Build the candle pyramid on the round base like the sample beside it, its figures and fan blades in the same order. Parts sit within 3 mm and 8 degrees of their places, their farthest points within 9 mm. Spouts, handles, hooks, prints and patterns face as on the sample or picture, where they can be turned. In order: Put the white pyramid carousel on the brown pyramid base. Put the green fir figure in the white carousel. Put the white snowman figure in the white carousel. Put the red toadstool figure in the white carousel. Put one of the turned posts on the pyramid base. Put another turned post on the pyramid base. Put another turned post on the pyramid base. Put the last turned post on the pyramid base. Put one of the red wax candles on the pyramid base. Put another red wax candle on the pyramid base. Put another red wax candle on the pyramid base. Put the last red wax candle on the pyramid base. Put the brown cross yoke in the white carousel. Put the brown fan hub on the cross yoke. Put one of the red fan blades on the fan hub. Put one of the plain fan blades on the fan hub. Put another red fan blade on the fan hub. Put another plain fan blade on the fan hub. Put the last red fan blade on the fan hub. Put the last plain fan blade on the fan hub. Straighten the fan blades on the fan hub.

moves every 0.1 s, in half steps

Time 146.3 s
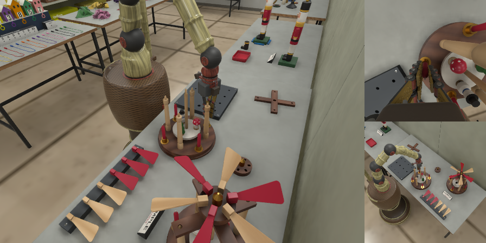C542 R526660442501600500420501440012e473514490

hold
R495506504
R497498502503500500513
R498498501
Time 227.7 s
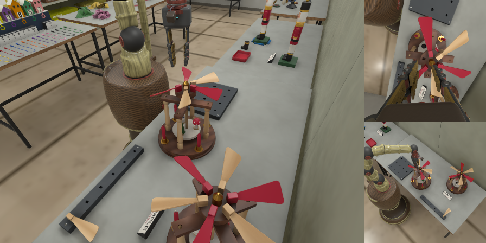C542 R494588433501600494598498480034e436493521

R430510418500538500500
R428524419498536501500
R428528419498534501500
R428530422500534503500
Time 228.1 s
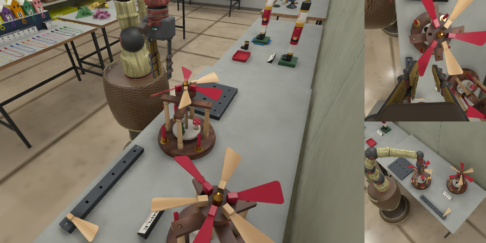C542 R479592415499600495589498455034e439495511

R428530422500534503500
R430528422498534501500
R430528422497534502500
R430528422497534502500
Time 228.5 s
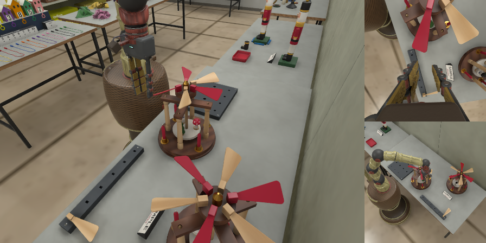C542 R466598400498600496577499437034e440498497

R429530424498534501500
R429530424498534501500
R429530424498534501500
R430528422497532502500
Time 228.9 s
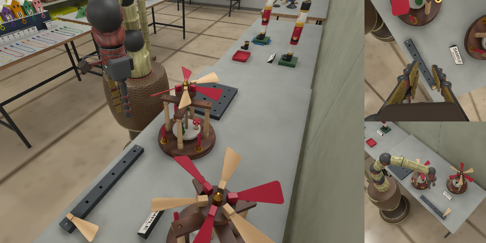C542 R450605381496600497556500417034e438503482

R430528422497532502500
R430528422498534501500
R429528424498534501500
R429530424498534501500
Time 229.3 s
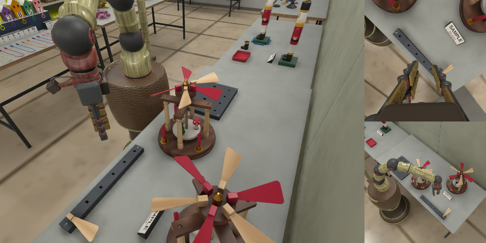C542 R435611363495600498535500406034e434512465

R429530424498534501500
R430528422498534501500
R430528422497534502500
R431532427497534502500
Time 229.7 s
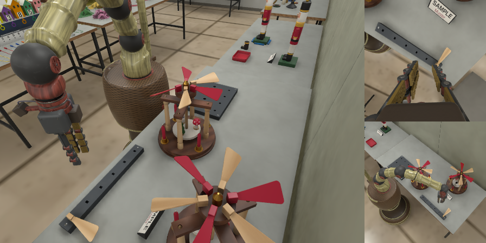C542 R420618346494600500510501400034e428525449

R435540429498534501500
R440554435498534501500
R449570443498532501500
R461586459498530501500
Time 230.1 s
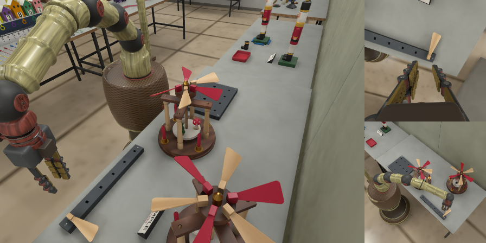C542 R407630331494600502485501401034e421544434

R474596472498528501500
R486602488498526501500
R495602496497522500500
R500594503497518500500
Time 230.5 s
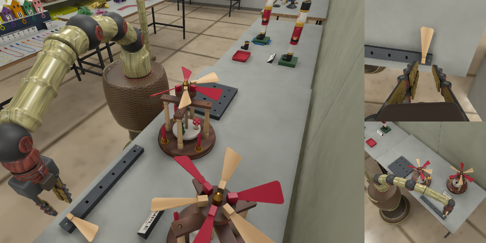C542 R403649327494600504468502405034e419559427

R499576506498514501500
R501542504498508501500
hold
hold
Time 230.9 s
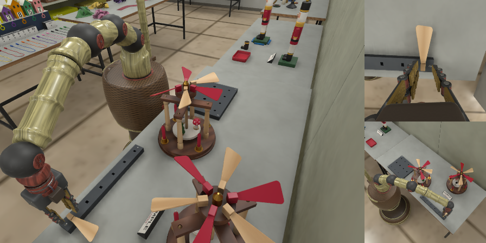C542 R404663327494600503459501409034e419563425

hold
R498498504
hold
R498496504
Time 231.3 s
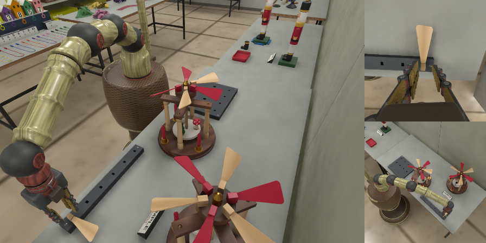C542 R403663327494600503460501409034e419563425

R498496507
hold
hold
R500494503
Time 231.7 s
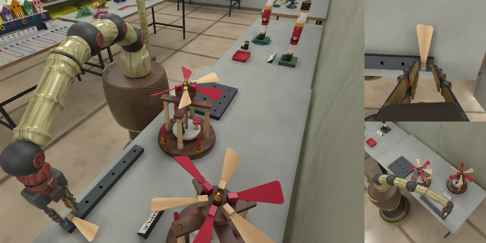C542 R403663327494600503460501409034e419563426

hold
R501504504
R506524508
R507540510
R505544506
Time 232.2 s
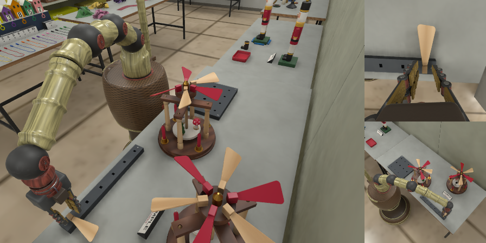C542 R404668328494600503460501409034e419565425

R501532504
R499514506
R500498503
hold
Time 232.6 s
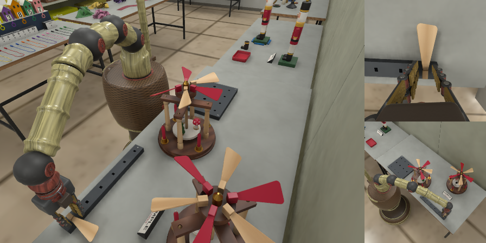C542 R404673328494600503460501409034e419567424

R500496503500500500466
hold
hold
hold
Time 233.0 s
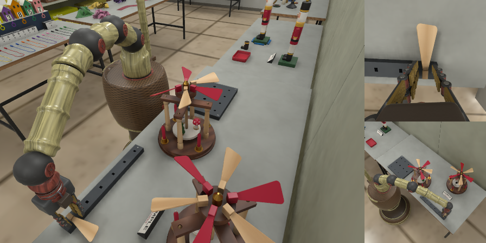C542 R404673328494600503460501409033e419567424

hold
hold
hold
hold
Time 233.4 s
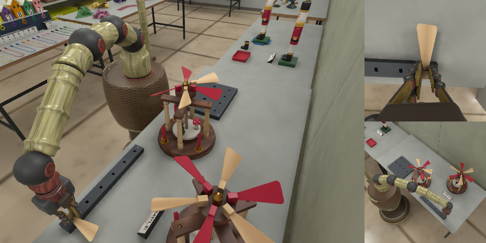C542 R404673328494600503460501409016e419567424

hold
hold
hold
hold
